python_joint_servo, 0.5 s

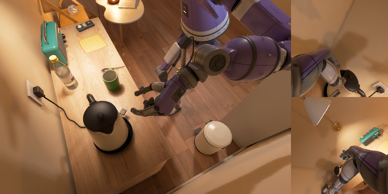R joints 131 43 -42 135 -93 90 -17, 346 -8 606, 27 93 -24, 83 -35 -43, 96, tips 15 -12 123, 21 106 124, 4 106 125, -13 107 122. L joints -25 73 52 122 51 -41 109, 496 414 320, 67 -53 -51, -58 -81 9, 22, tips 15 -21 124, 15 -73 125, 6 -44 75, -10 -40 66. Torso joints 455. Camera 563 618 702, -21 -47 -86, -90 44 -1
right.servo_j([2.288, 0.743, -0.736, 2.355, -1.621, 1.573, -0.289])
right.gripper.move(0.096)
right.move_thumb(0.015, -0.012, 0.123)
right.move_index(0.021, 0.106, 0.124)
right.move_middle(0.004, 0.106, 0.125)
right.move_ring(-0.013, 0.107, 0.122)
left.servo_j([-0.442, 1.274, 0.911, 2.126, 0.893, -0.721, 1.903])
left.gripper.move(0.022)
left.move_thumb(0.015, -0.021, 0.124)
left.move_index(0.015, -0.073, 0.125)
left.move_middle(0.006, -0.044, 0.075)
left.move_ring(-0.010, -0.040, 0.066)
torso.move(0.455)

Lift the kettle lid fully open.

right.servo_j([2.288, 0.744, -0.735, 2.355, -1.620, 1.573, -0.289])
left.servo_j([-0.452, 1.643, 0.571, 1.886, 0.420, -0.416, 2.452])
left.gripper.move(0.023)
left.move_thumb(0.015, -0.020, 0.124)
left.move_index(0.015, -0.074, 0.125)
left.move_ring(-0.010, -0.041, 0.066)
